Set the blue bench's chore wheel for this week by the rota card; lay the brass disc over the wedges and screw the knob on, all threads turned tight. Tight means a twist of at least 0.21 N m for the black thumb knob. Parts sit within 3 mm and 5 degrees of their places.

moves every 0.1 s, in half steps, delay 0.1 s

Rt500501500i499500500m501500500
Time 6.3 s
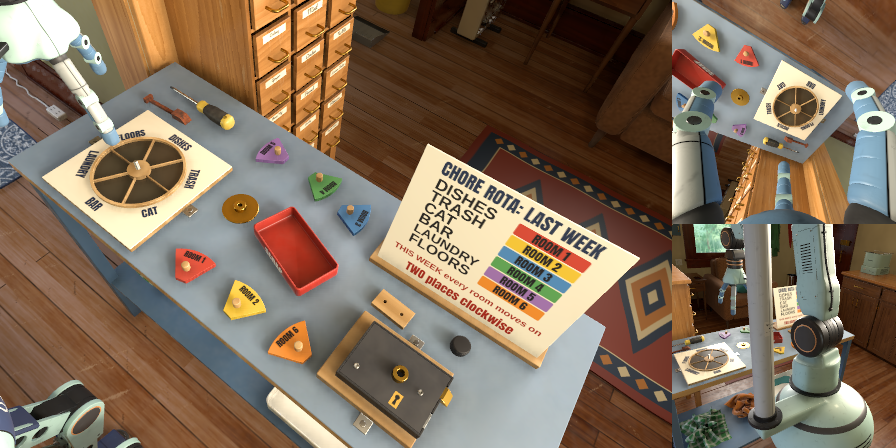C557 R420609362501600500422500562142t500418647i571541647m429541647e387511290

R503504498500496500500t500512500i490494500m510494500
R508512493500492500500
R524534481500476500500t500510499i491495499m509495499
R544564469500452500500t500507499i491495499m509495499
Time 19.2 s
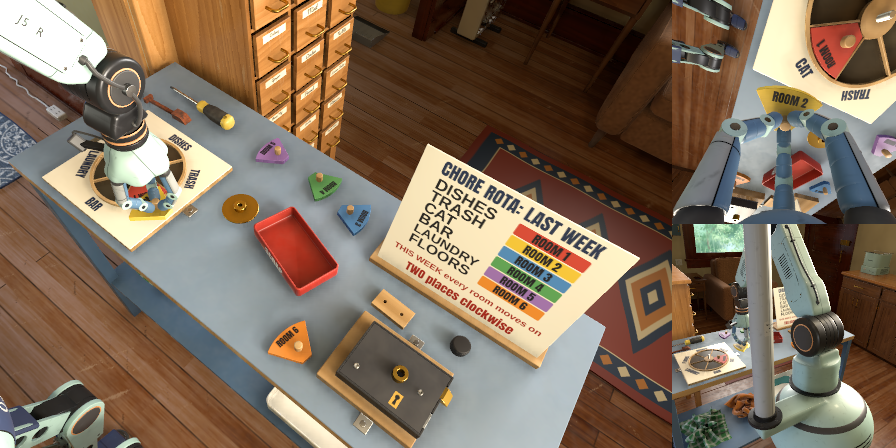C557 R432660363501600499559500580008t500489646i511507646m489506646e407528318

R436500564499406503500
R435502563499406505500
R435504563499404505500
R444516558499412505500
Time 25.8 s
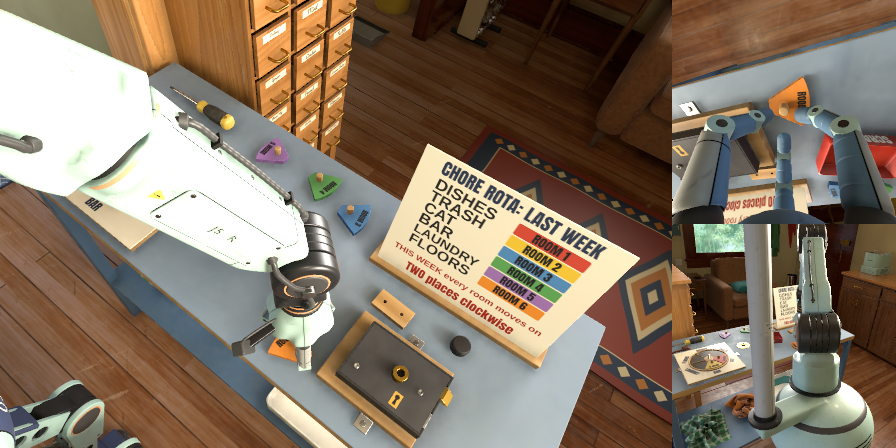C557 R498672308501600500483500599027t500479646i519511647m480511646e443543296

R500530500t500504500i496498500
R499520498t500504500i496498500m504498500
R500510500t500504500i496497500m504498500
Rt500504500i496497500m504498500
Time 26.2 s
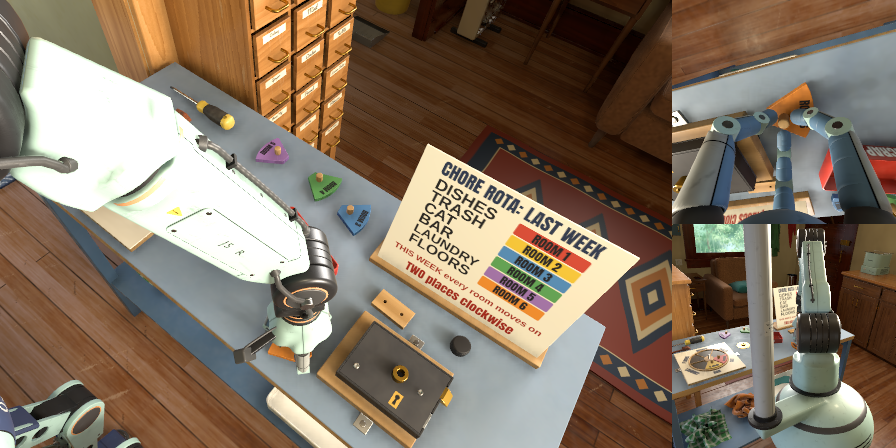C557 R498678308501600500483500599018t500483646i514508647m484509646e446547297

Rt500504500i496497500m504498500
Rt500504500i495498500m504498500
R498498501t500499500i500500499m504497500
R496486505500504500500t500502499i496498498m503498499
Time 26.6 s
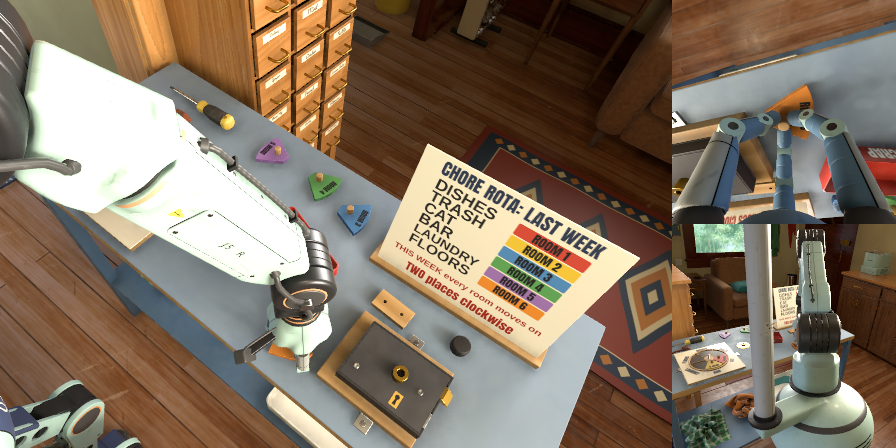C557 R498679308501600500483500599011t500487647i511506647m488508647e446547297

R489470513500512500500t500507496i491494494m507495495
R471446534500528500500t500509496i489493494m509495494
R452428560500546500500
R433430583500564500500t500508496
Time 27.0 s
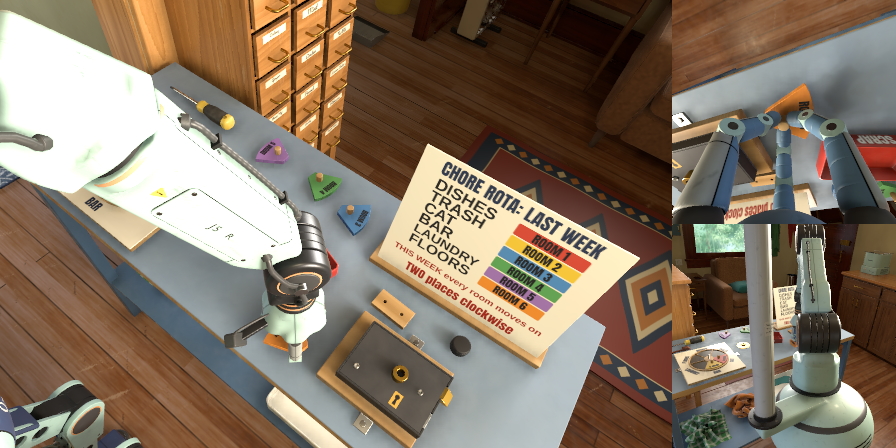C557 R494672312501600500495500600009t500487646i510506646m489506646e441542298

R421444597499576503500t500509495i488493493m510494494
R417470602499582503500t500510495i487492492m511493493
R416490605500586500500i486492492m512493493
R414500606500586500500t500510495
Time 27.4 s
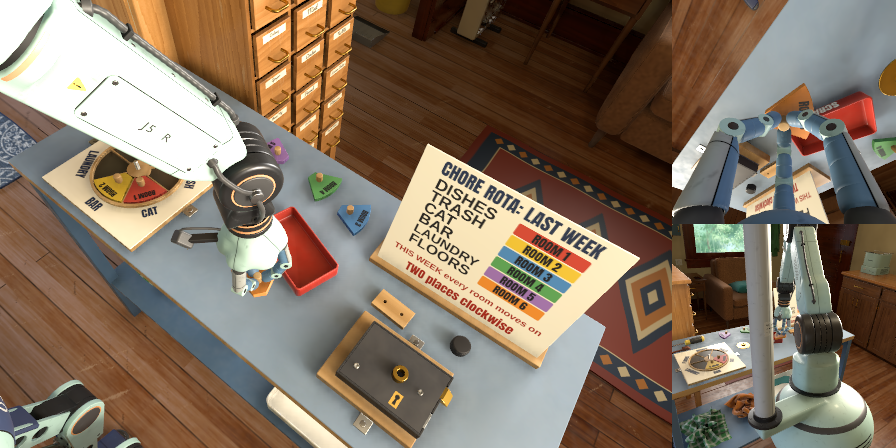C557 R478660331501600499547501588008t500488646i510506646m489506646e427533305

R415502603501584502500
R415502603503584501500i487492492
R416500605502584499500
R416500605502584499500
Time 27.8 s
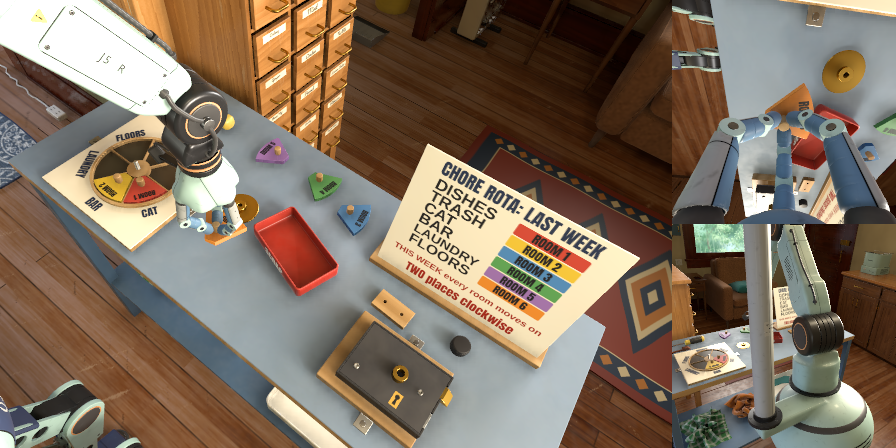C557 R459660354501600499591500542008t500488646i510506646m489506646e418532315

R415502603502582499500
R415504603502582499500
R417506602502582496500
R424518591502576496500
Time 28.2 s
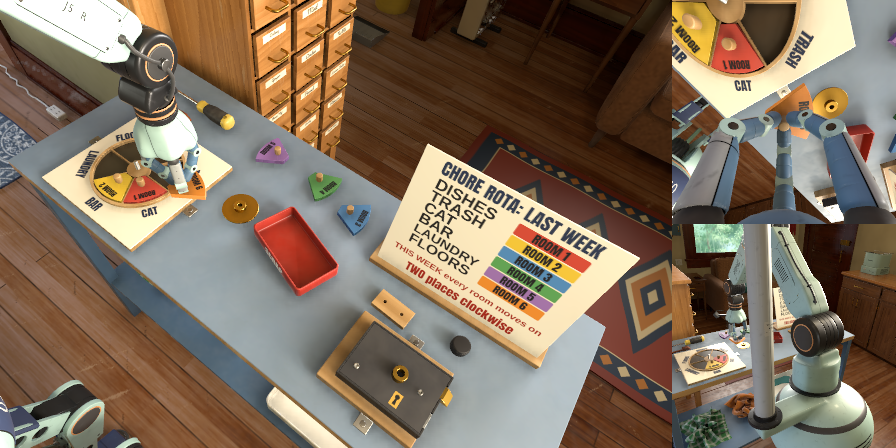C557 R440660377502600499598498480008t500488646i510506646m489506646e409535326

R436530576502564496500
R458540551502544496500
R477544528502524496500
R488536512502512496500t500509496i489492494m510494494
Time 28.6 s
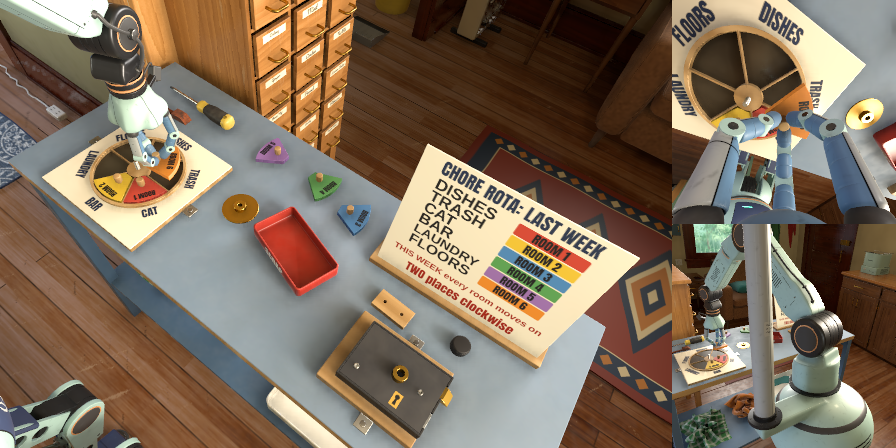C557 R426666394504600498578495438008t500488646i510506646m489506646e403543337

R496520505t500507497i491494495m508495496
R500510500
hold
R502502499
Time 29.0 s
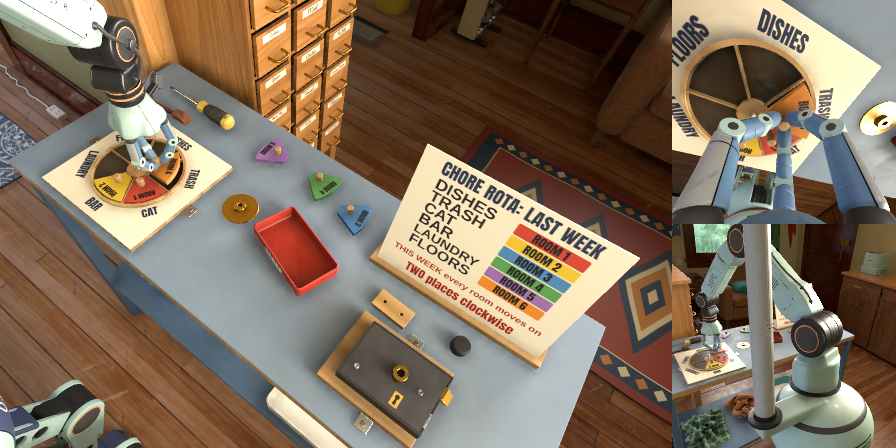C557 R424671396506600499575495434008t500487646i510505647m489506646e403546340

hold
hold
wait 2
R500500500500502496500
R500502500499506491500
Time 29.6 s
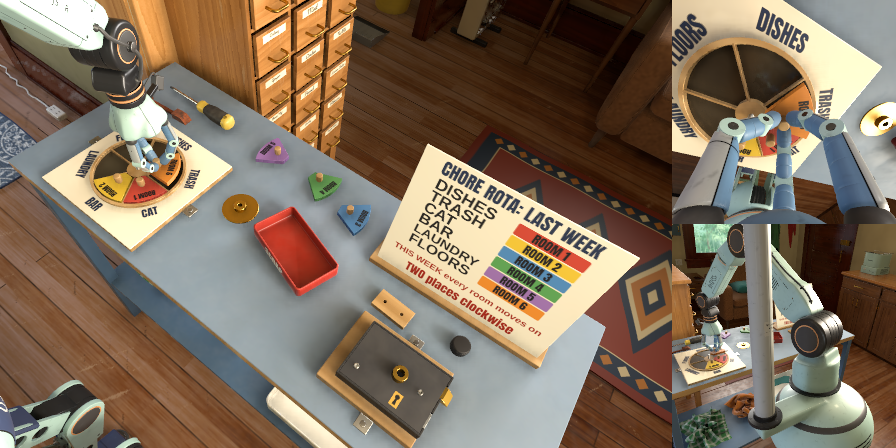C557 R425672396506600499575495434008t500487646i510505647m489506646e403547340

R499504498
R499508498
R500512500
R500514500
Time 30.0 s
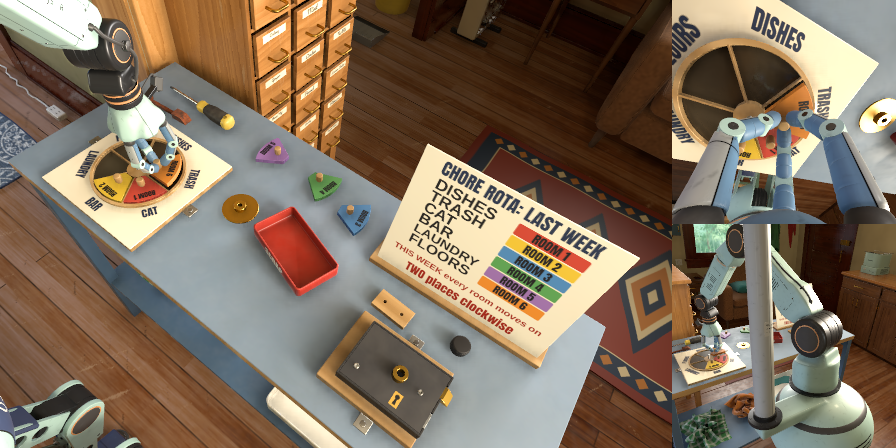C557 R425673395510600499573492432008t500487646i510505647m489506646e402547340

R502514499501500506500
R504512500501500513500
R504506500502500511500
R503502501
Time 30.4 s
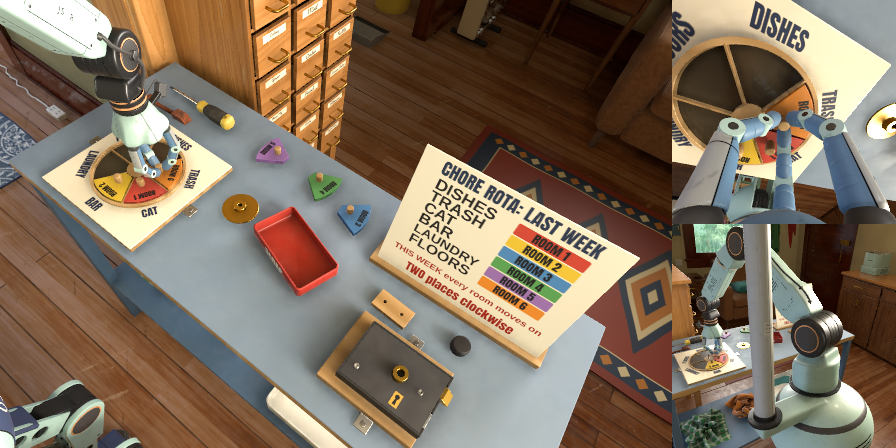C557 R425676395505600499573496432008t500487646i510505646m489506646e404549341

Rt500509496i491493494m510495494
Rt500510495i489492493m511494493
Rt500508496i491494495m509495495
R500500500500500504500t500502499i497498499m503498499
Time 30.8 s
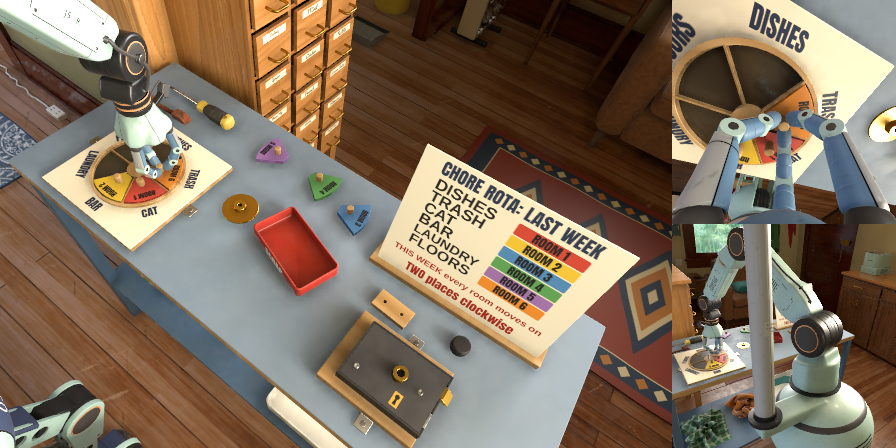C557 R425676396503600500573497432008t500488646i510505646m489506646e405549341

R500500500500500507500t500499500i501501500m499500500
R502500499t500496500i503502500m497501500
R500496500499500503500t500495500i504502500m496502500
R501484502t500488500i511507500m490506500
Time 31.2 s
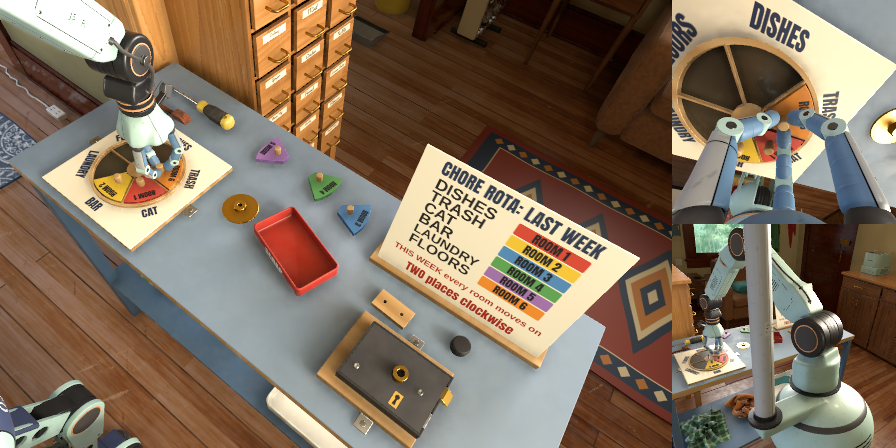C557 R425676395500600499573500432013t500485646i512507647m487507646e406549341

R508470505500496500500t500491500i509505500m492505500
R524446516500480500500t500495500i506504500
R543428532500460500500
R569438552500438500500
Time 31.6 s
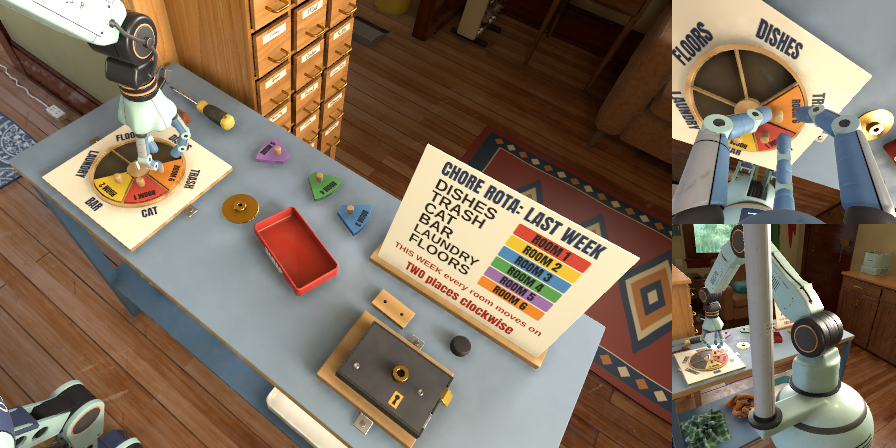C557 R429666398500600499580500440032t500475646i521512647m479512646e406547339

R589464565500420500500
R593486568501418502500
R578498556501432502500
R550502535502456499500
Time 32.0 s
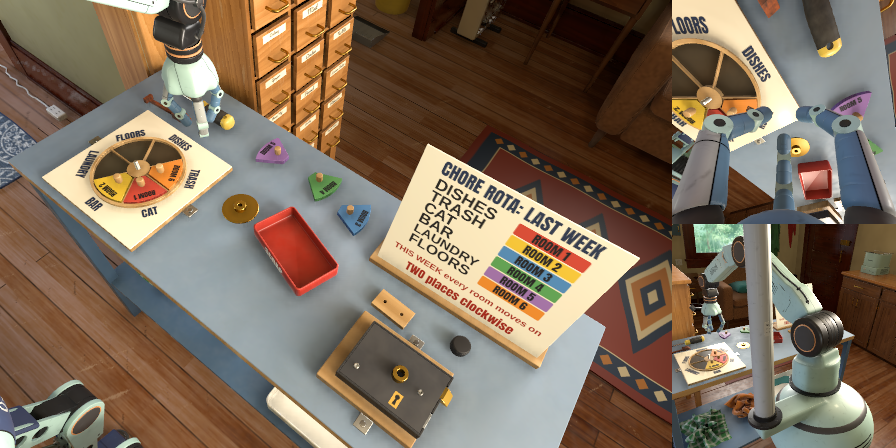C557 R447659411499600499600501493033t500476646i521512647m479512646e412556342

R525500518502476499500
R509500506
hold
hold
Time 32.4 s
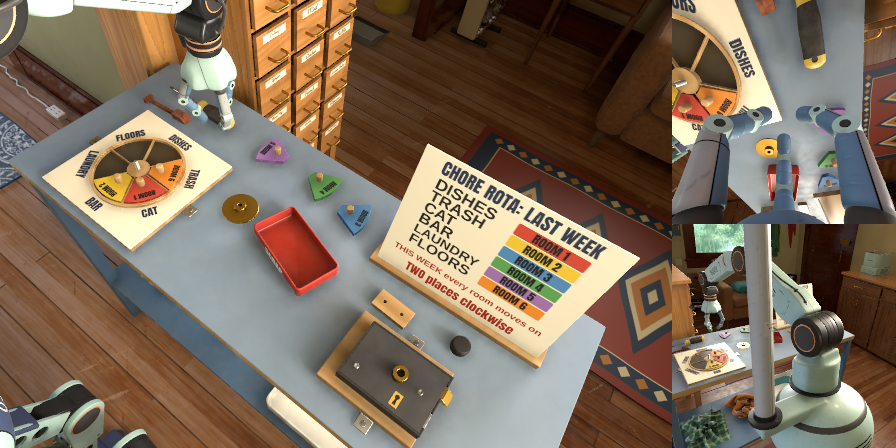C557 R452659415499600499600501509033t500476646i521512647m479512646e416564345

hold
hold
B503496500
B509488500
B516480500
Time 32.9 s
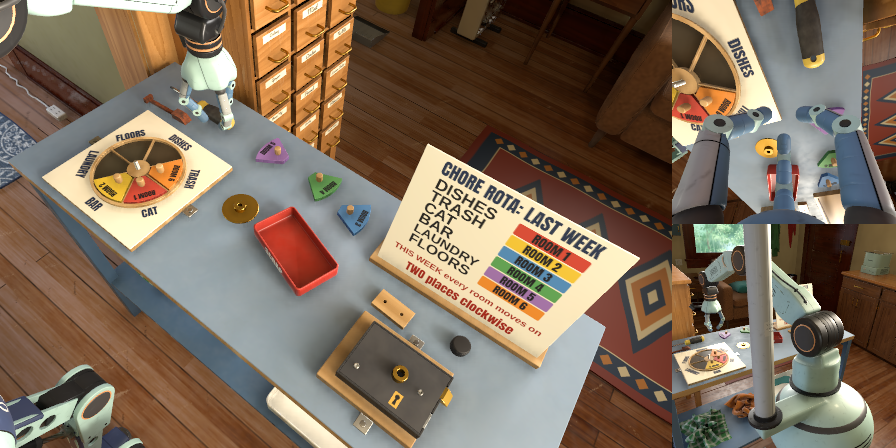C557 R453659415500600499600500509033t500476646i521512647m479512646e416564345

B520474500
B523471500
B524470500
B523471500
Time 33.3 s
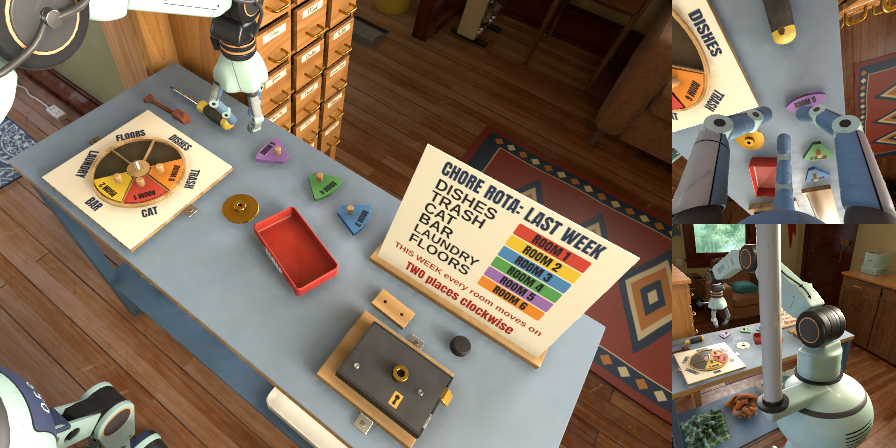C557 R468659415500600499600501509033t500476646i521512647m479512646e430564344

B520474500
B515481500
B509488500
hold
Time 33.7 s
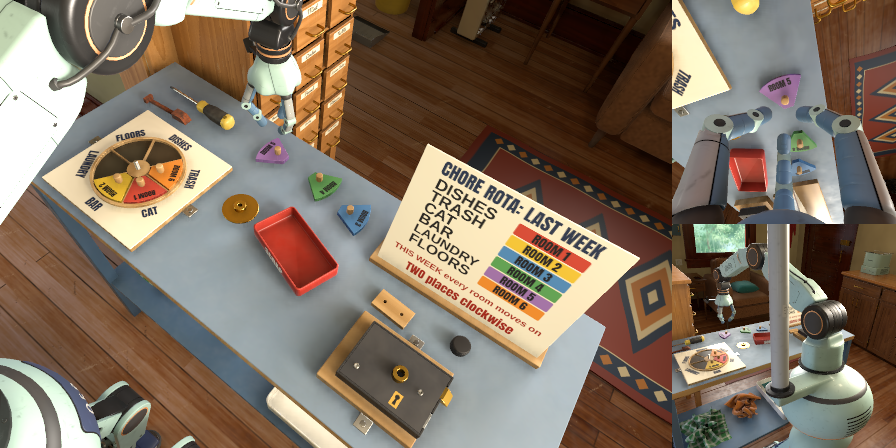C557 R482659415499600499600501509033t500476646i521512647m479512646e444564344

hold
B500500500
R500504500500496500500
R504510500500492500500
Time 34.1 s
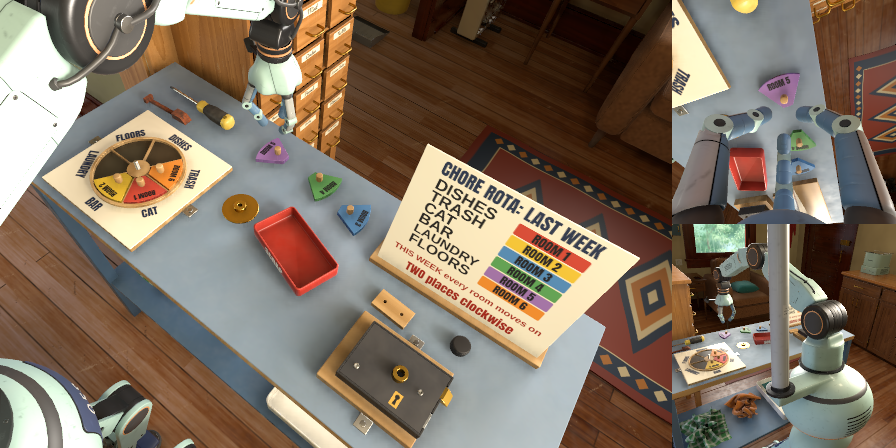C557 R482659415500600499600500509033t500476646i521512647m479512646e446564344

R503520498500480500500
R501528495500470500500
R504536495500468500500
R505534497500472500500
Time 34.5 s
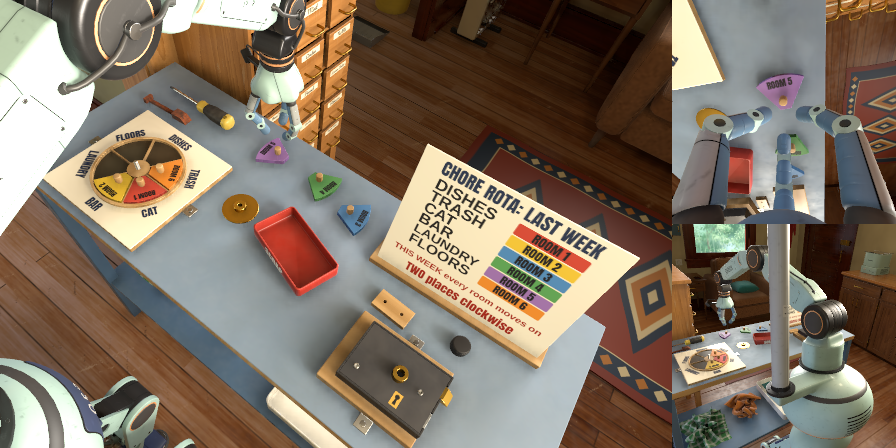C557 R483664414500600499597501526033t500476646i521512647m479512646e446566345

R502524496500482500500
R499512498500492500500
R500506500500496500500
R500504500
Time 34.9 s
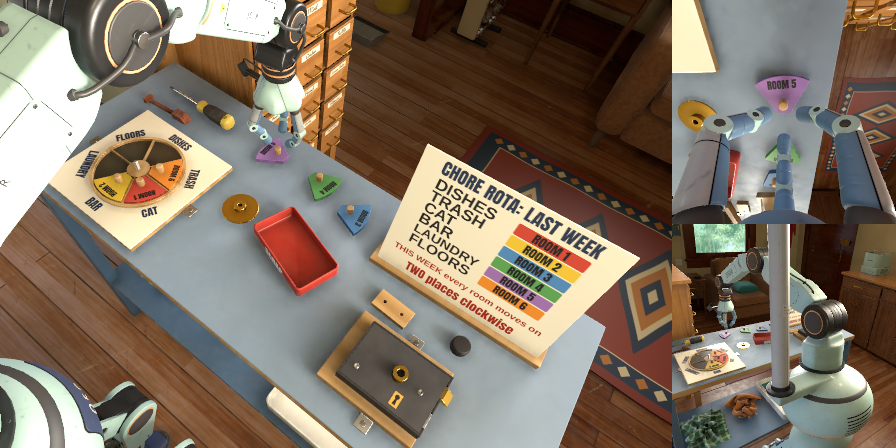C557 R483669414500600499593501537033t500476646i521512647m479512646e447568346

hold
R500500500
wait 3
R498512501t500505500i496497500m503498500
R496526500
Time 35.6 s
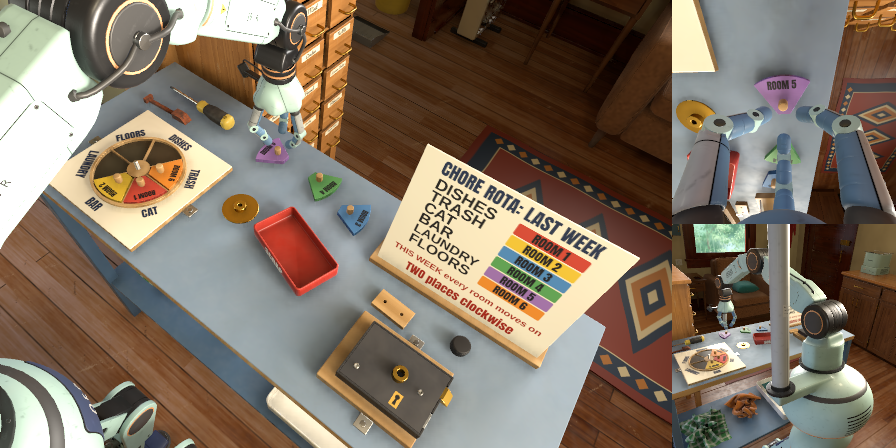C557 R483669414500600499593501538032t500476646i521512647m479512646e447569346

R496536500t500505500i495497500m503498500
R497540499t500505500i495498500m504498500
R499532498t500505500i495498500
R499520498t500505500i495497500m504498500
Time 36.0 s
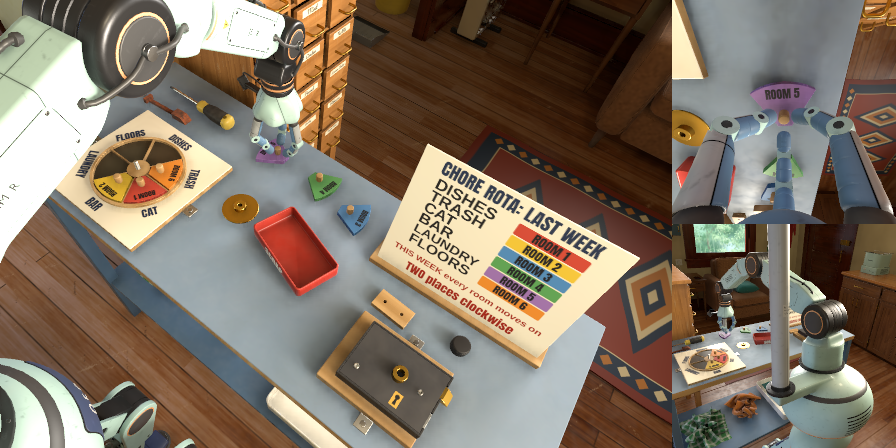C557 R483677414500600499593501538021t500483647i515509647m483510646e448573347

R500510500t500505500i495497500m504498500
Rt500505500i497498500
Rt500499500i500500499m504498501
Rt500499499m504498500
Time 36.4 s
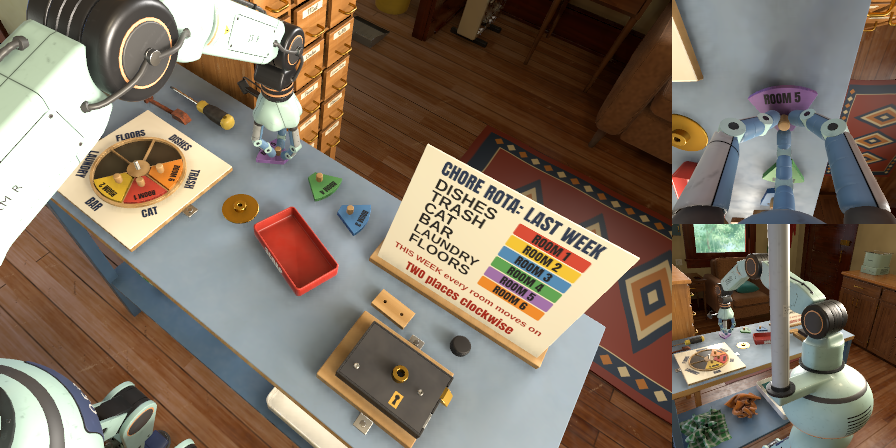C557 R482679414500600499593501538013t500486647i512508647m486508646e448574348

R500500500m504497500
R495488499500504500500m505497500
R485472498500512500500
R460448496500530500500m505497499
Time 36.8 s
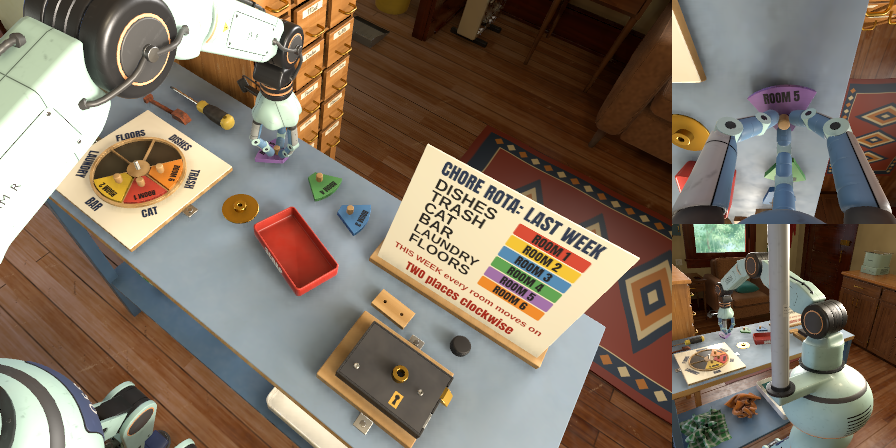C557 R482677413500600499594501535011t500485647i513508646m490506647e447573347

R435428493500550500500t500504498i496497498m504497497
R408426488500570500500t500507497i491495496m507496495
R388440486498584501500t500510495i488493493m510494493
R381464485500590500500t500510495i487492493m511494493
